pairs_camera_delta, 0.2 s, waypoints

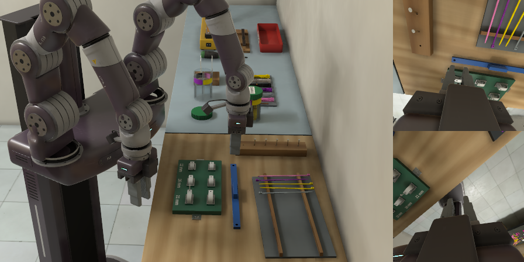R -136 159 1354, 1 87 49, -54 42 -73, 24. L 112 49 1626, -2 87 49, -4 49 -87, 20. Base. Camera 920, 0 -87 -49

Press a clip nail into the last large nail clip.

R: position x=+0 y=+0 z=+0 rotation rx=-0.1 ry=+0.0 rz=+0.0 | L: position x=+38 y=-23 z=+43 rotation rx=+1.3 ry=+0.1 rz=-0.3 | base forward=+0 left=+0 turn_left=+0.0
